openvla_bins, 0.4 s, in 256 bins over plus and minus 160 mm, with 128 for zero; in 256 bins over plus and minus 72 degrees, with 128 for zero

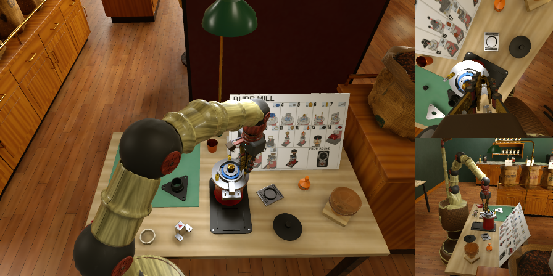R 146 107 1025, 1 67 75, 51 64 -58, 11. Base. Camera 1084, -1 -67 -75

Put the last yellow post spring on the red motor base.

128 133 134 128 128 128 1 128 128 128
